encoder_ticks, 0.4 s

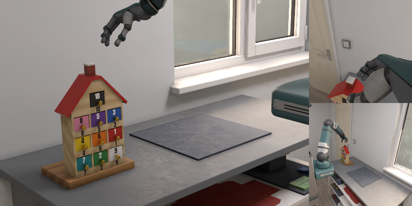R joints -42 18 101 9 52, 512 462 427, -3 62 -79, 100 5 0, 44, tips 15 17 124, 21 76 126, 4 77 125. Torso joints 789. Base. Camera -755 1270 638, 77 -58 -26, -61 -79 -3
1565,2255,3200,2153,2644,44,15,17,124,21,76,126,4,77,125,789,0,0,2048

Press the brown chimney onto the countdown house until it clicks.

done
